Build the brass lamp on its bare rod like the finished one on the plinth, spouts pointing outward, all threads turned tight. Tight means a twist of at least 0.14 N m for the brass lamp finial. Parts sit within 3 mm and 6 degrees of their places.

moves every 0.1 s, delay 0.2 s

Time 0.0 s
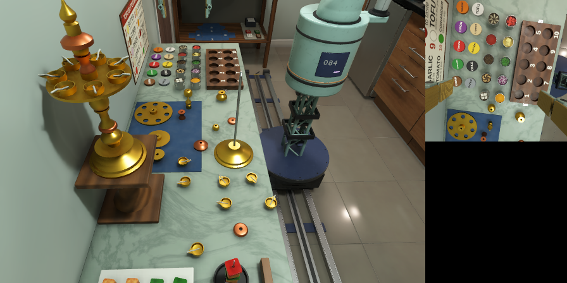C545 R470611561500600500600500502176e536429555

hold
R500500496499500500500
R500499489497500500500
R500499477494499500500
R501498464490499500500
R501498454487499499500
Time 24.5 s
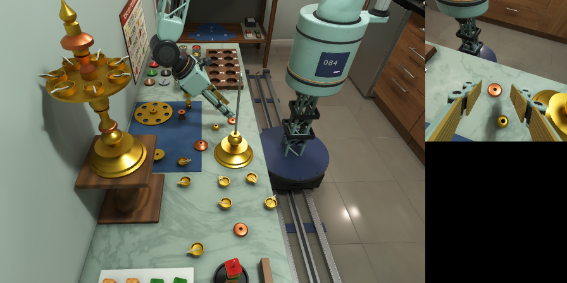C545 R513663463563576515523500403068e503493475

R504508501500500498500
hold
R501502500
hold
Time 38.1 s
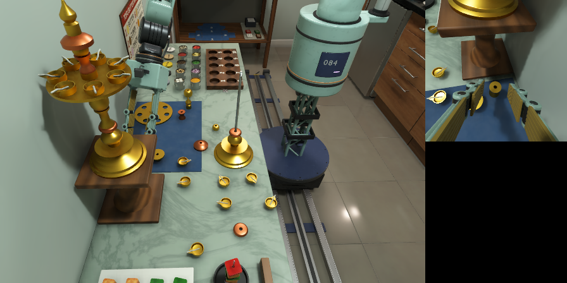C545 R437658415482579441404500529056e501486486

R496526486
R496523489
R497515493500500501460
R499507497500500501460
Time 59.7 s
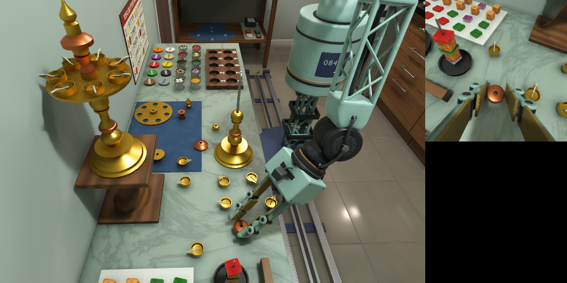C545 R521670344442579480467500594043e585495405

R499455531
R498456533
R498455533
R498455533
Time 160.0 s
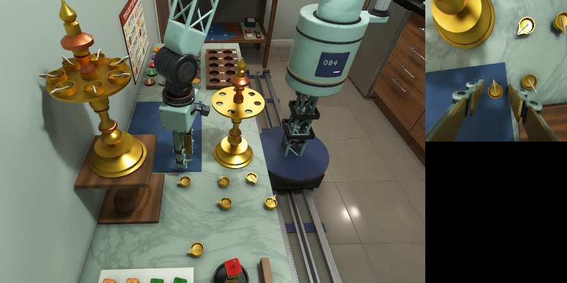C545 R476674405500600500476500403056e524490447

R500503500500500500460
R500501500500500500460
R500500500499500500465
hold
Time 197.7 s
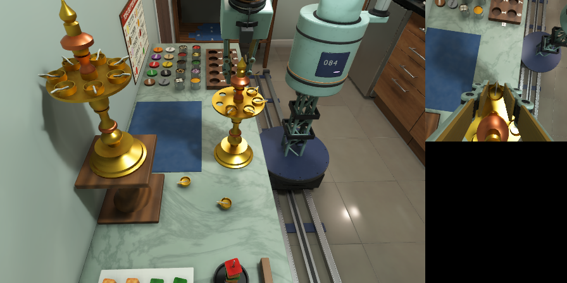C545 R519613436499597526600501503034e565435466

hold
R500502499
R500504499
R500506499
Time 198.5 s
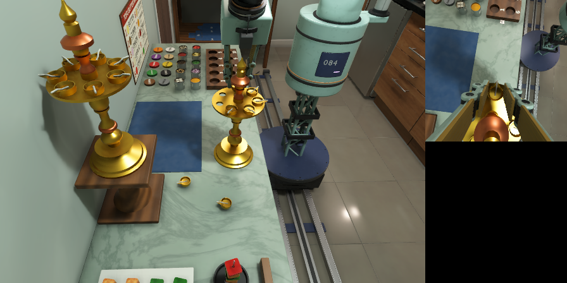C545 R519615435499597526600500503035e564437465

hold
R500500500
hold
R500500500500500500510
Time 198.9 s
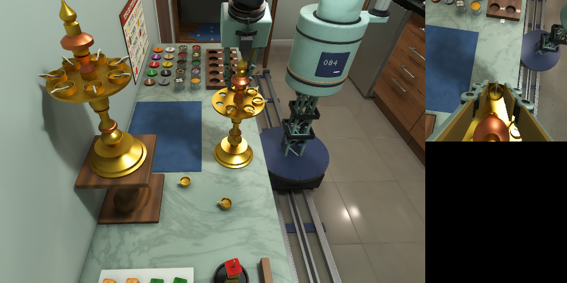C545 R519617435499597525600500503034e563438464

R500500500500500500508
hold
hold
R500499500
R502493503
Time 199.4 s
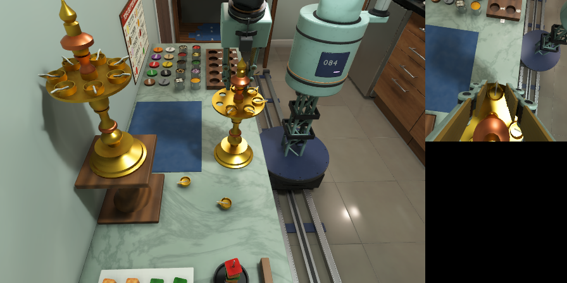C545 R519617435499597525600500503043e563438464

R505486507499498500500
R514477510498494500500
R523472510497491500513
R531474505496489499500
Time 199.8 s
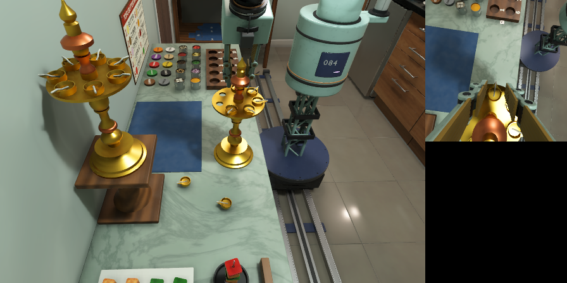C545 R520614437499597525600500504043e565435467

R532481498496487498500
R530490487497486498500
R529497477497485498500
R526505466497484498500
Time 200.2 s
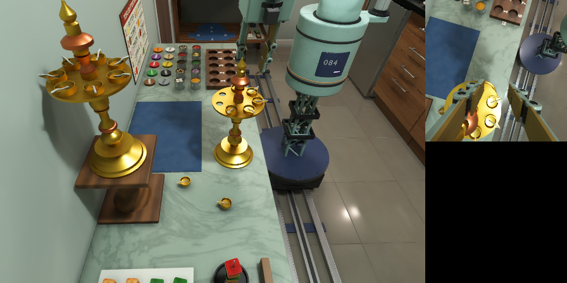C545 R534603438495598518597501523056e581422476

R522513459497483497500
R516519453497483497500
R509523451497482497500
R502527452497482497500
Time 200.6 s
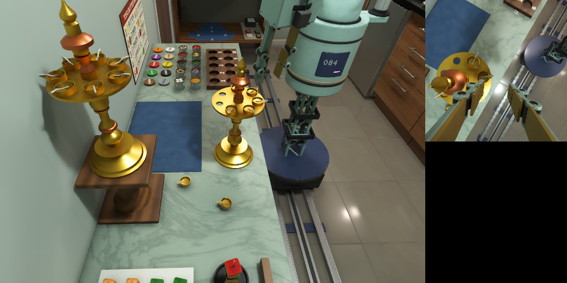C545 R545606422493599512588501547056e586426467

R495530453496483497500
R488532455496483497500
R484533458496483498500
R479535461496483498500
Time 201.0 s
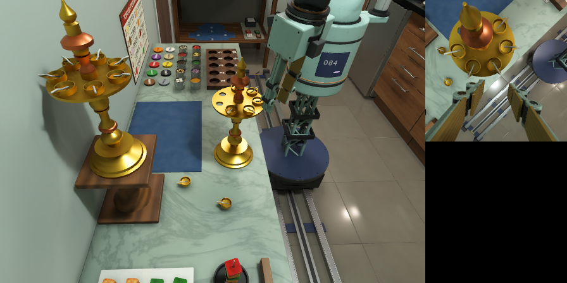C545 R545616404493599509575499566056e583434455

R476535464496483498500
R471536467496483499500
R470536469496483499500
R468536471496483499500
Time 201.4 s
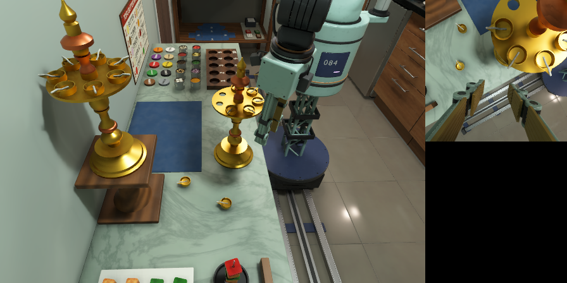C545 R536632385496600506553497585056e572454439

R466537473497483499500
R465537474497482499500
R465536474497483499500
R467535477497484500500
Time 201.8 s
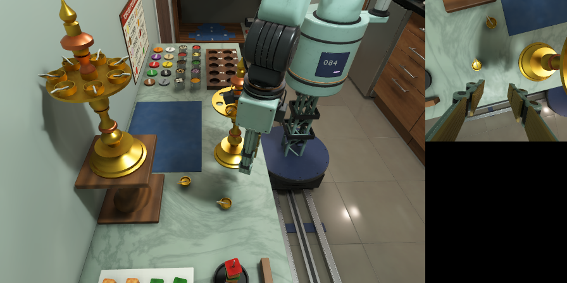C545 R522647373499600503529497596056e560471430

R472533481497486500500
R482526487497491500500
R489519493497496501500
R494510497
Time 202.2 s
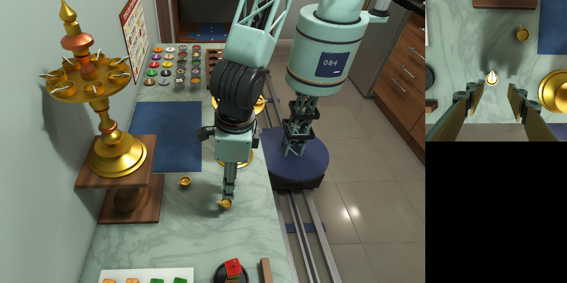C545 R510662364501600502506498600056e551488425

hold
R499500501499500501500
hold
R500502500
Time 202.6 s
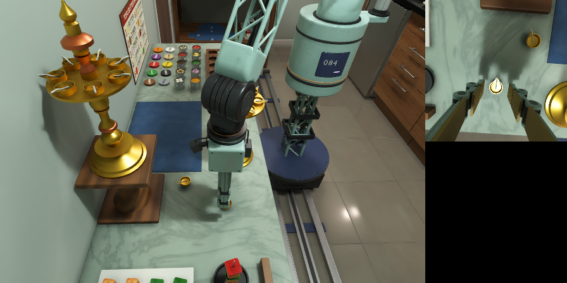C545 R508665363500600500504500600056e550489425

R500506500500499500500
R500511500
R500518500500499500500
R500522500500498500500
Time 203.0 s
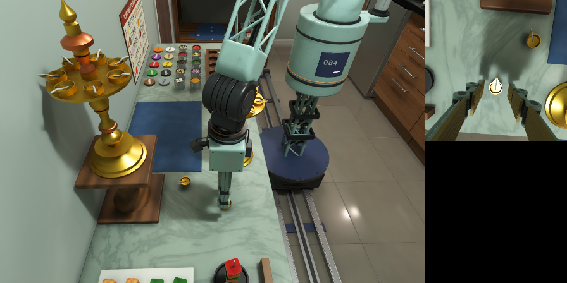C545 R508667363500600500503500600056e550491424

R500519500
R500514500499500500460
R500506500499500500460
R500504501500500500460
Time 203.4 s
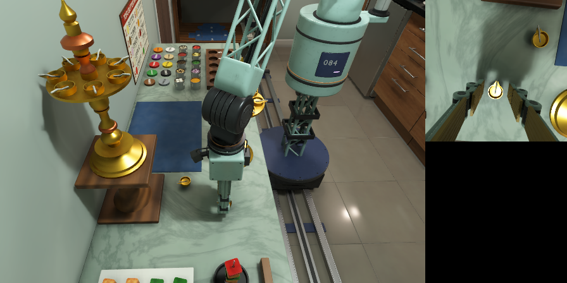C545 R508675363501600501501499600056e548497422

R500502500500500500460
R500501500500500501464
hold
R500501500500500500500
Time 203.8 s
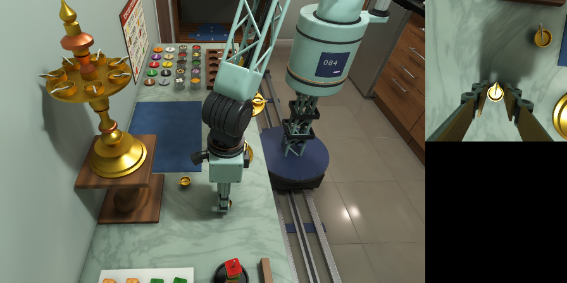C545 R508676363501600500501500600035e548498422

hold
hold
R500492501
R499482503500501500500
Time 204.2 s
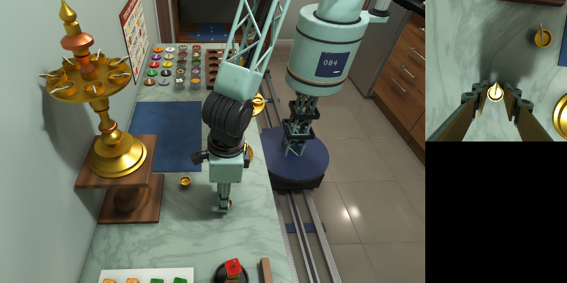C545 R508676363501600500501500600034e548498422

R495468510500503500500
R491460517500506500500
R488455524501508499500
R487454528501509499500
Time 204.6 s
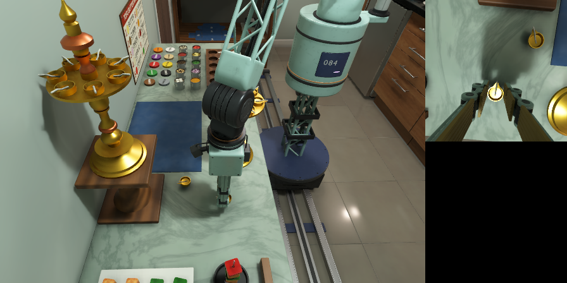C545 R506667366499600499504501600034e549487427

R486455530502510499500
R486454530502510499500
R485454530502510499500
R486455531502510499500
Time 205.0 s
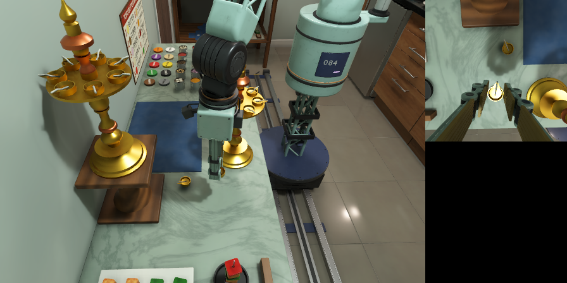C545 R501647378499600498519502598034e548469440

R486455531502509499500
R486455531502509499500
R488456532502510499500
R491459533502510500500
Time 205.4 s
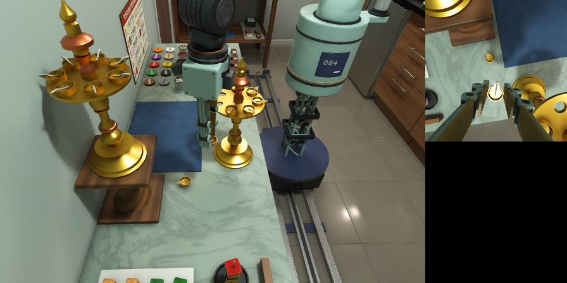C545 R495627391500600499532501595034e549454454

R496467535501510500500
R503478537501509499500
R511489541502509499500
R520496544502509499500
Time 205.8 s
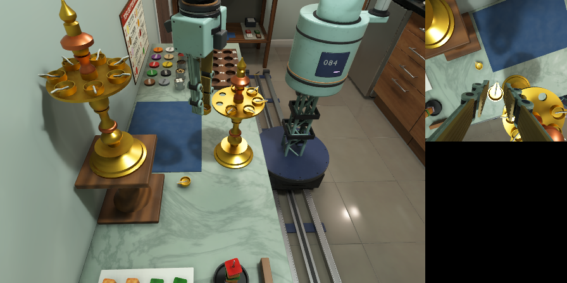C545 R492612404499600498545502589034e552444465

R526503543502508499500
R526507538502507499500
R519511524502505499500
R512511513502503498500
